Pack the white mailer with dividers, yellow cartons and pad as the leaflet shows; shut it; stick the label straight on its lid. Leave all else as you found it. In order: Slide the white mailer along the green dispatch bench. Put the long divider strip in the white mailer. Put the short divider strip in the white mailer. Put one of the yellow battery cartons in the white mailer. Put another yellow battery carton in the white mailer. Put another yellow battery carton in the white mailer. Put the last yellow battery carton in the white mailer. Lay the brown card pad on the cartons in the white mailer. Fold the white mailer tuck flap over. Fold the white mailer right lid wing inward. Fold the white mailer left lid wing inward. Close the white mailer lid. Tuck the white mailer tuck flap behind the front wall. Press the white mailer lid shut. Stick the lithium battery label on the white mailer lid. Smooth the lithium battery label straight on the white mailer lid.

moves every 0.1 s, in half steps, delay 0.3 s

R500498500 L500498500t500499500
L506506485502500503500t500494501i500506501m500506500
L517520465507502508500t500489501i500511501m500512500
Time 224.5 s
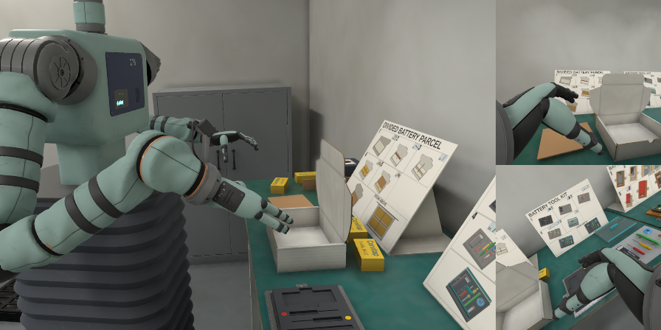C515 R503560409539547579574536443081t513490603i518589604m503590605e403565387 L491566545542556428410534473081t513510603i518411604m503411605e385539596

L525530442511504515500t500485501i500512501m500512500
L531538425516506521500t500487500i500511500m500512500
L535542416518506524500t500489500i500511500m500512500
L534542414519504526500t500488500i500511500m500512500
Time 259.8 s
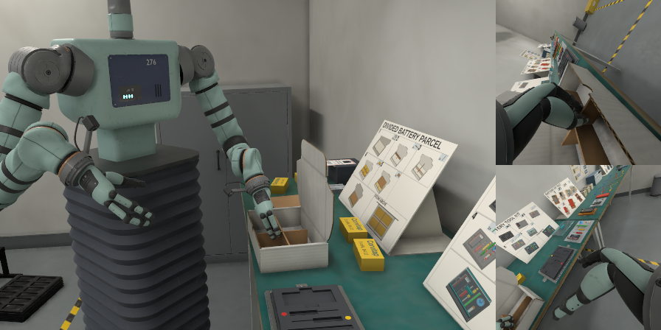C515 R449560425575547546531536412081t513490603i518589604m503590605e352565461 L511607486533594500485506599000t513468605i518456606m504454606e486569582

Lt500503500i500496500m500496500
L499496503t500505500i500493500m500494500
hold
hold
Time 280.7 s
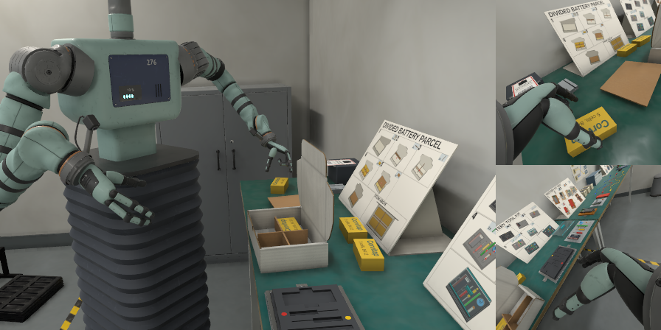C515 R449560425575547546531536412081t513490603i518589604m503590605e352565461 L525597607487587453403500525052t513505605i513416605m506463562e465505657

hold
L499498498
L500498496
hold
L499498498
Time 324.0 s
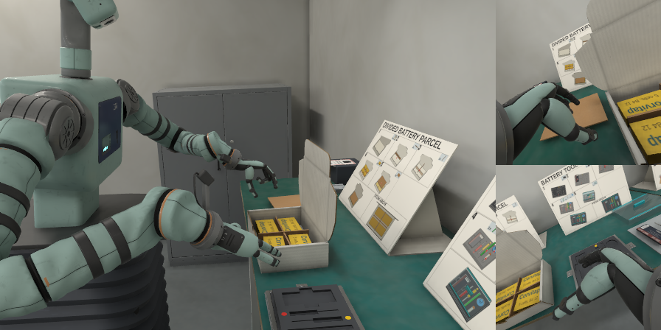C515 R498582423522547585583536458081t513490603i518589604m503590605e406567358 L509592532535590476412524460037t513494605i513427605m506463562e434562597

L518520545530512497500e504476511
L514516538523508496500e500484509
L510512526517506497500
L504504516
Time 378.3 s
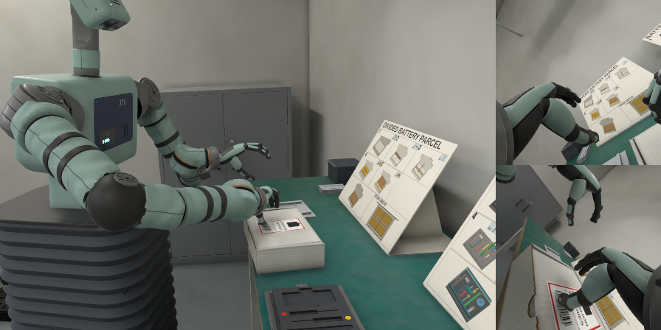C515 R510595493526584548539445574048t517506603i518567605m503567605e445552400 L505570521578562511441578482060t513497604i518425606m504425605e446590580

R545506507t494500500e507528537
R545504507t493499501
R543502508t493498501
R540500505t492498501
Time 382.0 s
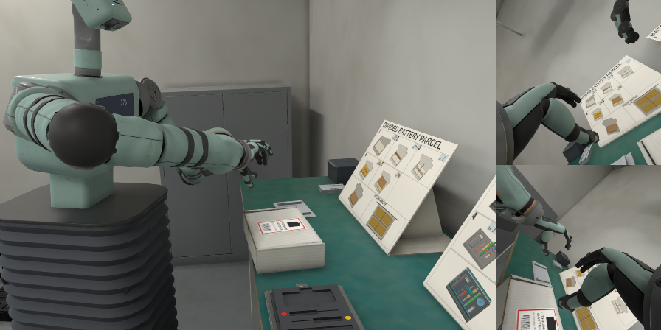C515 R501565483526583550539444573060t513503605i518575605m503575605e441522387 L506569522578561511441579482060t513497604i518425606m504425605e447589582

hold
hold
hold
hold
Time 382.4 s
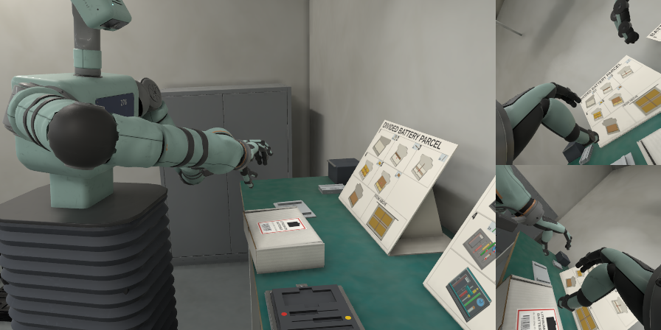C515 R501565483526583550539444573060t513503605i518575605m503575605e441522387 L506569522578561511441579482060t513497604i518425606m504425605e447589582

done
